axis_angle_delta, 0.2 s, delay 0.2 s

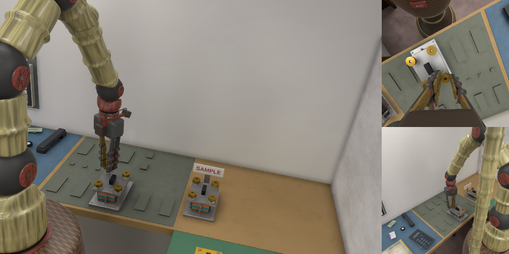R 464 82 96, -1 0 -100, 5 100 0, 26. Base. Camera -430 -691 883, 78 41 -47, 52 -85 12

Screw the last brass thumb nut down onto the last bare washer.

position: 0.0 0.0 -1.0; gripper: 2.2
base: 0.0 0.0 0.0
